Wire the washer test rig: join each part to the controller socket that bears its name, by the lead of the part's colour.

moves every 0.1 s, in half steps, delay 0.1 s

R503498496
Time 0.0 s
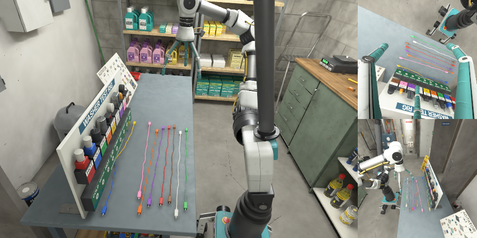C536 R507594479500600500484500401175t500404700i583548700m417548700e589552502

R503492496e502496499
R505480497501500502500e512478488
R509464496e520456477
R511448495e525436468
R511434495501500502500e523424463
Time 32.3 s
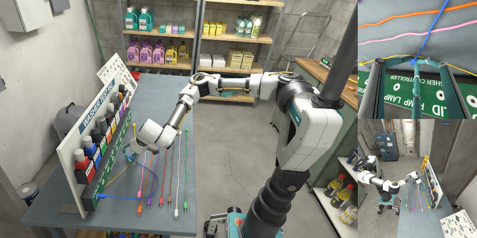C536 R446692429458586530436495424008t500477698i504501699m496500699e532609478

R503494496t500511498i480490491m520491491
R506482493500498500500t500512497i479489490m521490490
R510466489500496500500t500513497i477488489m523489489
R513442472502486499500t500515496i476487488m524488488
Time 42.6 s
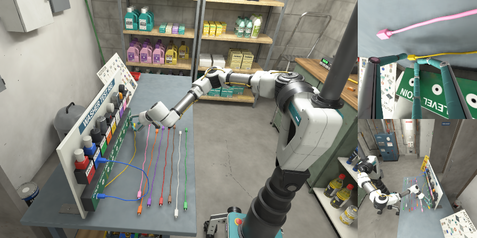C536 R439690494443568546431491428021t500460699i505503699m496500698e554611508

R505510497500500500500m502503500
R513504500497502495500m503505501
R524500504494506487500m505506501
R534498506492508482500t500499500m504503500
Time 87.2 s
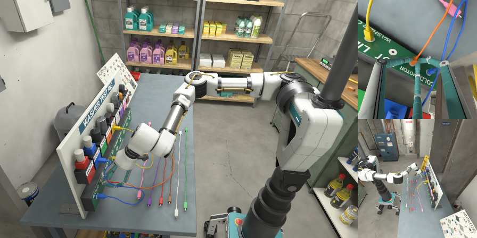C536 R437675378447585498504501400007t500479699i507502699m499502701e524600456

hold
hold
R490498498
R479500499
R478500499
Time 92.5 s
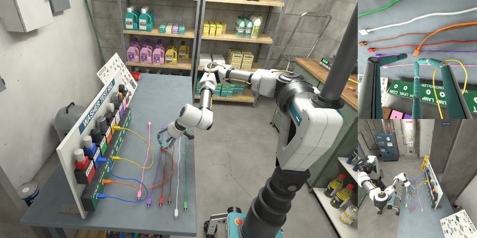C536 R486682447459586531433495426020t500460699i505503698m496500698e551605507

R501500497t500502501i500500501m500503502
R503510496t500504501i498498501m502501502
R503520496t500505500e500506500
R505532496t500506500i496498500
R503536496t500506499
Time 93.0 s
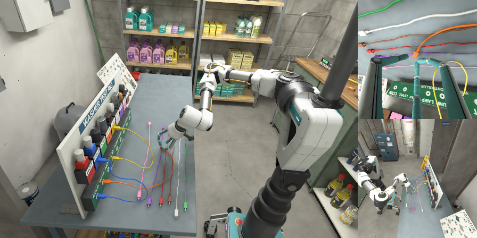C536 R486684447459586531433495426018t500465700i506503700m495501700e551605507

R503536496t500505500m503500499
R501530497t500505500
R501522497t500504500
Rt500505500
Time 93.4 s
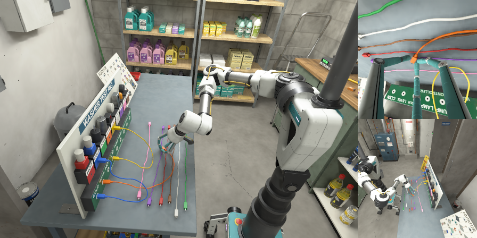C536 R486690447459586531433495426012t500473699i505502701m495501700e551608506

Rt500505500
Rt500505500
Rt500504498i491495496m509497496
Rt500514495i479488489m522489489
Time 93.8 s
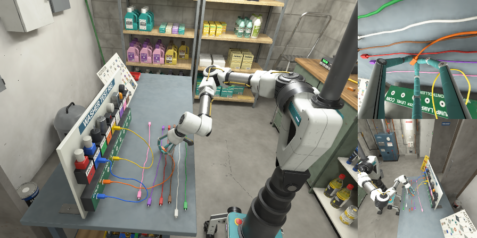C536 R486691447459586531433495426010t500477700i505503701m495501700e551609506

Rt500523491i467481481m533483481
Rt500525491i465481479m535481479
hold
hold
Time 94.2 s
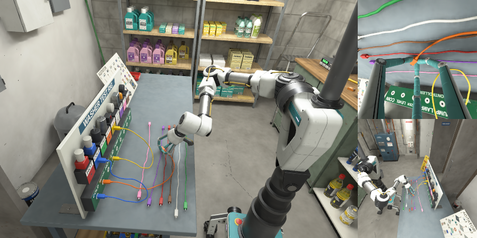C536 R486691447459586531433495426005t500480697i503501699m496501699e551609506

R504482498500498500500t500535486i454474467m547474467
R503462496500494500500t500538483i451472463m550473463
R502434495501488502500i450472462m550472462
R501412493503482501500e509448520
R497392488502476499500m550471462e510436522
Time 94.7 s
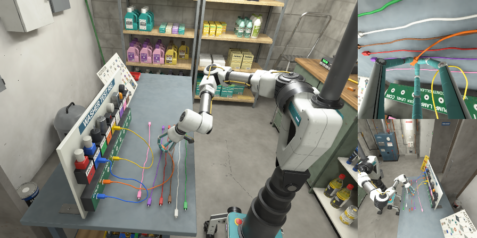C536 R486687447458586530436495424004t500482696i503502699m497501699e552607507

R493376481502472499500e509426520
R488370470502468499500
R483368459504466498500
R473374446504466498500
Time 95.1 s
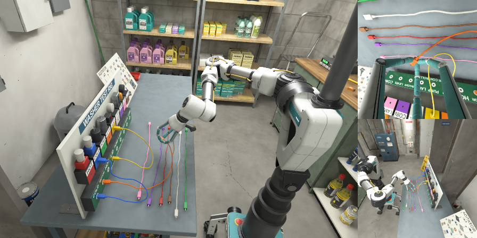C536 R485669444454585524447496415004t500482696i503502699m497501699e553596510

R463384434504466498500
R449400424502466499500e469442466
R439416416502466499500e462448456
R424436412502464499500
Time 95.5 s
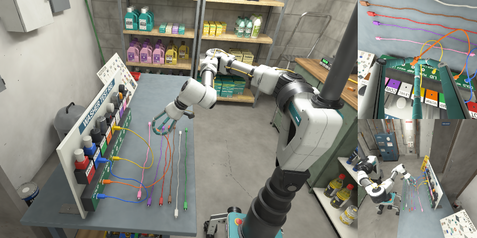C536 R479651435451586517464497407004t500482696i503502699m497501699e549586507

R410454410503464501500
R399476415503464501500
R390490425503466501500
R391502441502470499500
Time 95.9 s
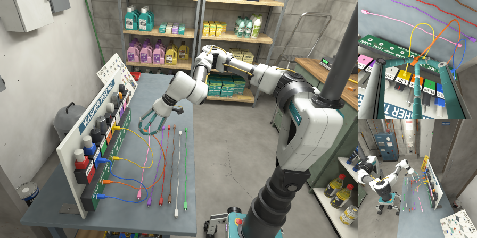C536 R466643420449586508483499402004t500482696i503502699m497501699e541581497

R396508456500474500500
R412508472501480502500e476508463
R432508486
R457504493
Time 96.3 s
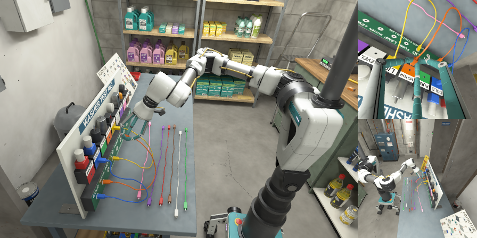C536 R449644412449586501498500400004t500482696i503502699m497501699e535582488

hold
hold
hold
R501498497
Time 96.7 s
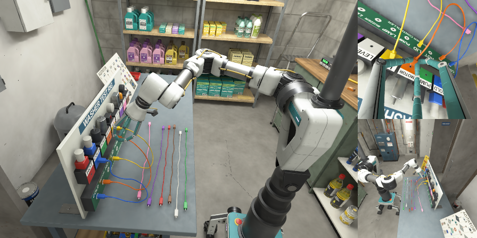C536 R443644411448586500500500400004t500482696i503502699m497501699e534582486

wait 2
R496498495499498498500
R489498494499496498500
R482498495
R483498497
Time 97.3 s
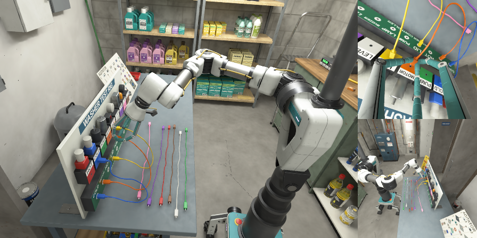C536 R442644411449586499501500400004t500482696i503502699m497501699e533582485

R484496499
R486496498
hold
Ri450471462
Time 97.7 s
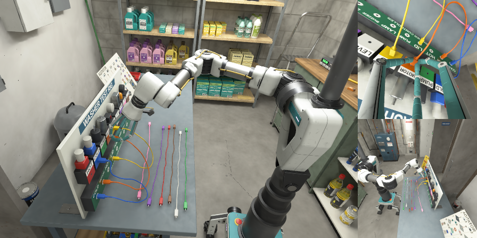C536 R439644411449586499502500400004t500482696i503502699m497502699e533583484

R497498499500500500500
R497498499
hold
hold
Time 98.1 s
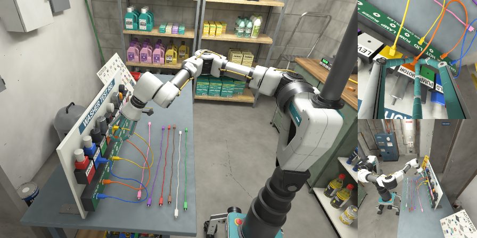C536 R439644411450586499502500400004t500482696i503502699m497502699e533583484

hold
R478498499
R460500499
R458500500
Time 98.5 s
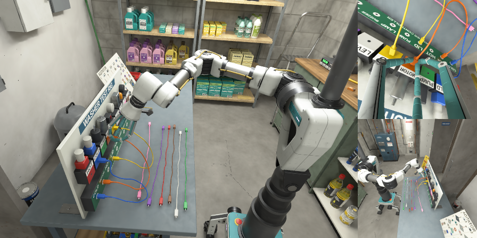C536 R438645411450587499502500400004t500482696i504502699m498502699e532583483

R469500499t500536485
R487502500m548471464
R500502500
R502500499
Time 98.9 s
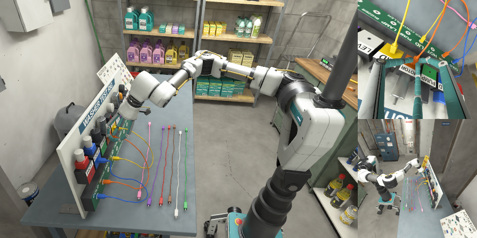C536 R436644411450587499502499400004t500482696i506501700m500502698e531583481

hold
hold
R499500498
hold
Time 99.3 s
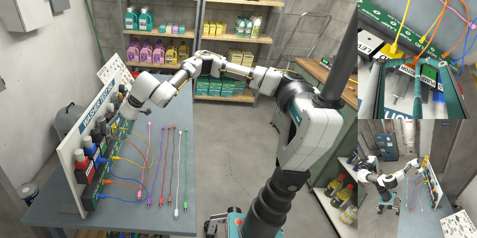C536 R437644411450586499502500400004t500482696i505501700m499502699e532583482

Rm548471463
hold
Rt500488500i494498497m502498498
Rt500483500i498500498m498500499
Rt500482501
Rt500484500m499501499
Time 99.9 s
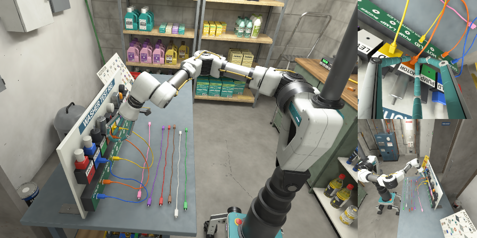C536 R437644410449586499502500400015t500468696i507502699m498501698e532583482

Rt500498500m498501499
Rt500504500m497500499
Rt500507500m496499500
Rm496498501
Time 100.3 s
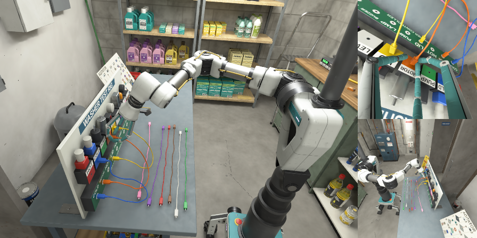C536 R437645411449586498502499400018t500464696i507503699m498502697e532583483

Rm495497502
Rm495497503
Rm495497503
Rm495496502
Rm496496500
Rm497496498
Rm498496496
R501492502m498497496
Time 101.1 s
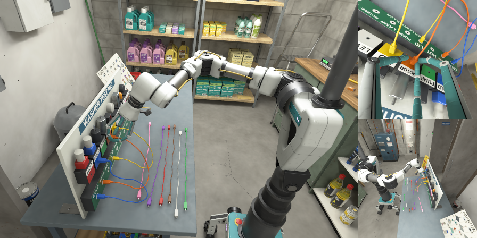C536 R437644410449586498503500400017t500466696i507502699m497501698e532583483

R510478498
R521460501500504500500e506474508
R536442512500508500500m499497501
R545442530500518500500t500500501i496499499m502501503
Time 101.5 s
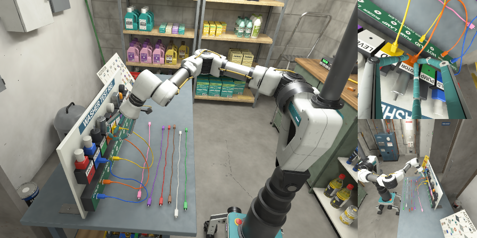C536 R438642410449586499502500400017t500466696i505503699m494499695e532582483

R548456555500530500500t500497502i498499499m503503502
R544476576500540500500t500495502
R538496591500548500500t500496502
R532512598500550500500t500497501e526506541
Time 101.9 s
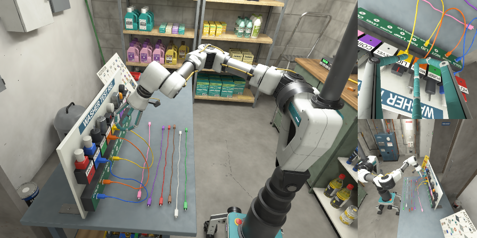C536 R444635418449586505489499401019t500463698i505503698m495500698e536577488

R529524599500550500500e524508537
R524530599501550502500
R522536600501552502500
R521540598501552502500
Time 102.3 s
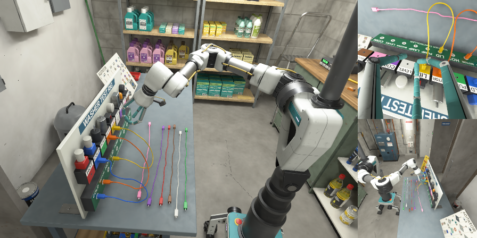C536 R449638435452586518462499407021t500460699i505503698m495501698e540578495

R519540597501552502500
R517544598501550502500
R517546598500550500500e518524525
R514548597499550503500e513520518
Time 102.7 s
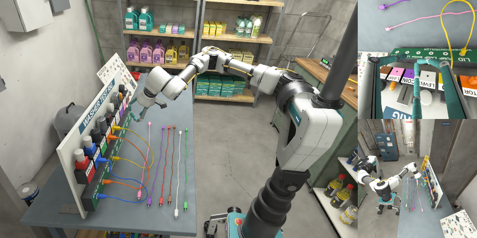C536 R453646454459585532435498424021t500460699i505503698m495501698e543582499

R513548595499552503500e512524516
R513552593499552503500e511528515
R513554593500552500500
R513554593500550500500
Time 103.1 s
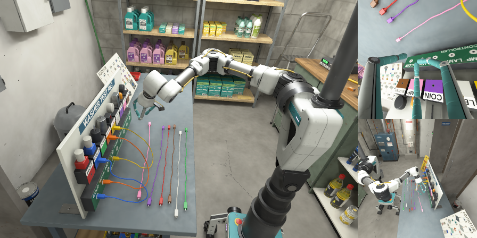C536 R455654470469585542417496445021t500460699i505503698m495501698e545586502

R512556592501550502500
R509558591501550502500
R509564591501550502500
R507566587499550503500e498534496
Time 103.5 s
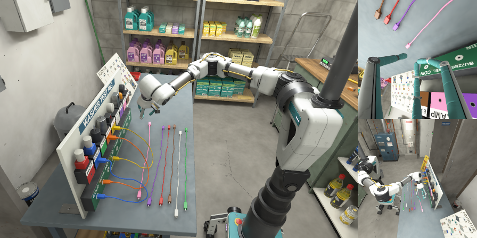C536 R457664486481586548405496470021t500460699i505503698m495501698e546591503

R508572583499550503500
R506572574499546503500
R506572561501534502500
R504560542501522502500
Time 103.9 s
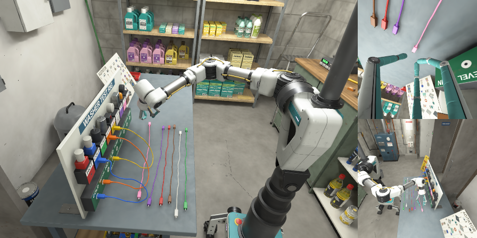C536 R459676499494586551400495497021t500460699i505503698m495501698e545597502

R504540522
hold
hold
hold
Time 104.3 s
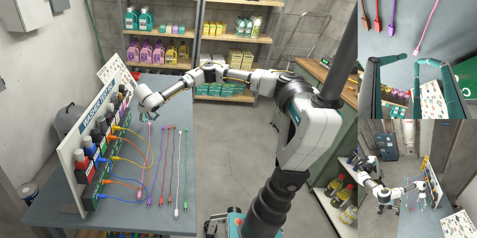C536 R459682504497586551400495503021t500460699i505503698m495501698e545601501

hold
R503510496500498500500t500504500i498499501m502501501
R503524496500494500500m503501501
R505536496500492500500t500504501i497499501m503500501
R505542496500492500500t500504500
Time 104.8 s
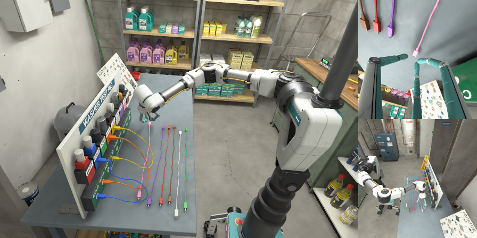C536 R459684504497586551400495503019t500463699i505503700m495501700e545602501

R503538496t500505500e500516496
R503532496t500505500
R501520497t500505500
Rt500505500
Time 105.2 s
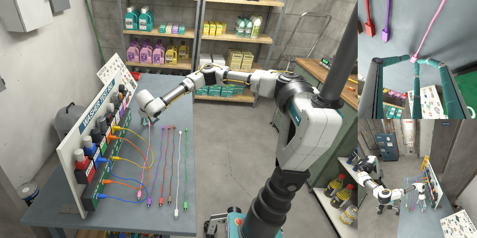C536 R459691503495586551400495499015t500469699i505503701m495501700e545605501

Rt500505500
Rt500505500i497499499
R502500499t500505500
Rt500504499i492495497m509497497
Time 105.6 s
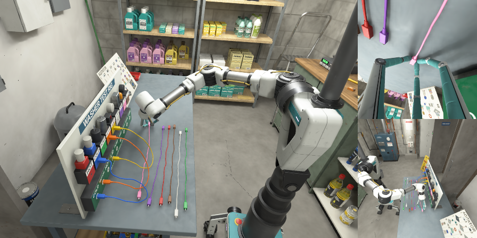C536 R459692503495586551400495499011t500475700i505503700m495501700e545605501

Rt500514495i480488490m522489490
Rt500524491i469482482m533483481
Rt500518494i474486486m528486485
Rt500516495m526487486
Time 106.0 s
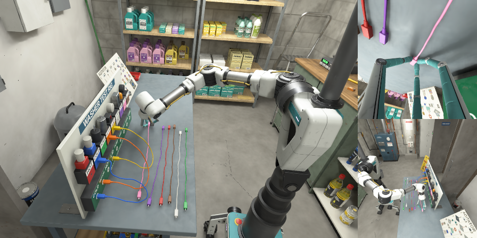C536 R460692503495586551400495499007t500479698i503501700m496501700e545605501

R503494496t500519494i471484484m530484483
R506482499500496500500t500526491i464480478m538480477
R512462501502492499500t500527490i463479477m539479476
R530438508502480499500i462479476m539479475
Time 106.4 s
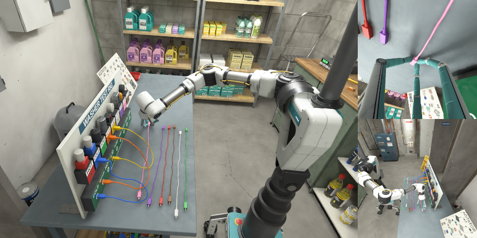C536 R460692503495586551400495499005t500480698i503501699m496501700e546605501

R551420514502468499500t500527490
R570410523502458499500
R585410527502452499500e612448598
R593412529502450499500
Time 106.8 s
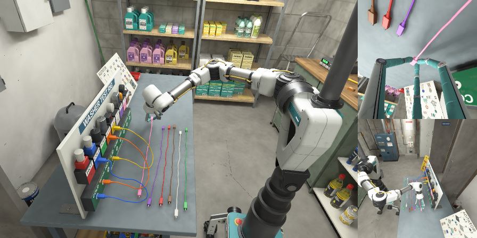C536 R464683505489585551401495487005t500480698i503501699m496501700e554600511

R599416529501448497500t500531488i458476472m544476471
R602416530501448497500t500535485i454474467m548474466
R602418530501448497500t500531488i458476472m544476471
R601418532501448497500t500534485i454474467m548474466
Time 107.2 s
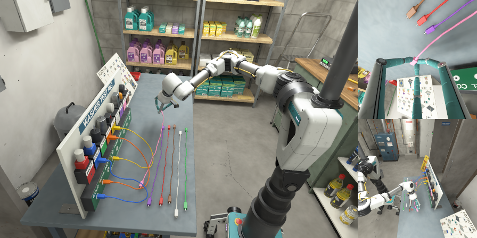C536 R479668510474585546410496457004t500481697i502501699m496501700e575592526

R603418532501448497500t500538483i450471462m552471461
R601418532501446497500
R602418530502446499500t500533486i454473467m548473466
R600418531502448499500t500537484i450471462m552471461
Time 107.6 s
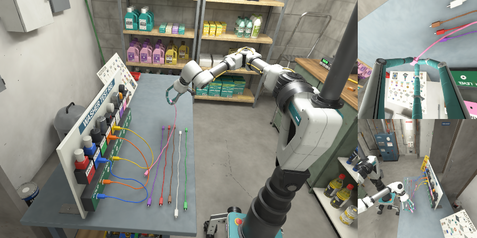C536 R495656515463585537426497433004t500482697i502502699m496501700e601590534

R600418531502448499500
R598416531501448497500t500533486i454473467m548473466
R598416531501446497500t500529489i459475472m544476471
R598416531504446498500t500528489i460476473m543476472e638526473
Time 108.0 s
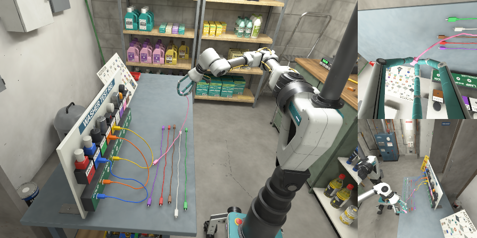C536 R510643520454585525448498414004t500482697i502502699m496501700e628590535

R596416530502446499500t500530489i458475472m544476471e626534468
R596416530502446499500t500534486i454473467m548473466e604538467
R595418529502448499500t500530489i458475472m544476471
R592420528501454497500t500533486i454473467m548473466
